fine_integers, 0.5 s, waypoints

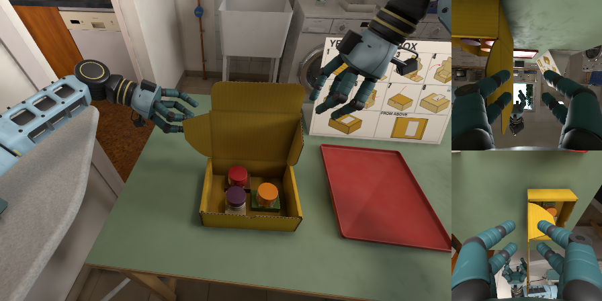R 496 -186 248, -2 35 -94, -100 1 3, 29, tips 19 -23 131, 19 22 131, -19 23 131, -19 -23 131. L 551 112 166, -2 -91 -41, 100 -1 -3, 44, tips 19 30 131, 19 -30 131, -19 -30 131, -19 30 131. Base. Head 2 47. Camera 134 3 492, 68 3 -73, 4 -100 0
49589,-18613,24821,-20281,20505,3920,2910,1888,-2291,13095,1857,2238,13123,-1857,2277,13080,-1857,-2252,13104,55053,11203,16598,15085,15251,-10069,4388,1876,3015,13116,1857,-2993,13093,-1857,-3011,13105,-1857,2985,13060,0,0,0,377,8214

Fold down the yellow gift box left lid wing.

49838,-11252,24312,-20921,21387,3166,1912,1888,-1891,12995,1857,1463,12934,-1857,1588,12940,-1857,-1602,12954,55046,11162,16609,15086,15252,-10070,4402,1877,3035,13126,1857,-3021,13066,-1857,-3050,13118,-1857,2993,13054,5,-4,-1,383,8210
